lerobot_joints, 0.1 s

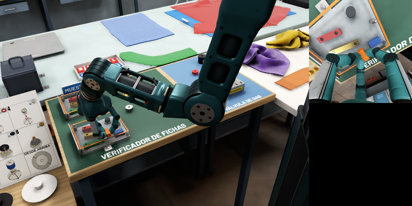R joints 2 7 100 -16 -72 -163, 465 -50 922, -8 -7 -99, -94 34 5, 7, tips 0 -7 147, 18 10 153, -7 4 148. Torso joints 813. Base. Camera 105 513 1479, 26 -77 -58, -96 -27 -6
{"j1.pos": 1.5, "j2.pos": 6.8, "j3.pos": 99.9, "j4.pos": -15.9, "j5.pos": -72.5, "j6.pos": -163.3, "grip.pos": 5, "thumb_x.pos": 0.0, "thumb_y.pos": -7.5, "thumb_z.pos": 147.1, "index_x.pos": 17.8, "index_y.pos": 10.3, "index_z.pos": 152.8, "middle_x.pos": -6.9, "middle_y.pos": 4.0, "middle_z.pos": 148.2, "t1.pos": 813.0, "forward.pos": 0.0, "left.pos": 0.0, "turn_left.pos": 0.0}

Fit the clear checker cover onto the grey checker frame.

{"j1.pos": 1.5, "j2.pos": 6.7, "j3.pos": 100.3, "j4.pos": -15.9, "j5.pos": -72.6, "j6.pos": -163.4, "grip.pos": 0, "thumb_x.pos": 0.0, "thumb_y.pos": -14.5, "thumb_z.pos": 148.7, "index_x.pos": 7.8, "index_y.pos": 4.3, "index_z.pos": 145.3, "middle_x.pos": -8.4, "middle_y.pos": 5.0, "middle_z.pos": 146.2, "t1.pos": 813.0, "forward.pos": 0.0, "left.pos": 0.0, "turn_left.pos": 0.0}
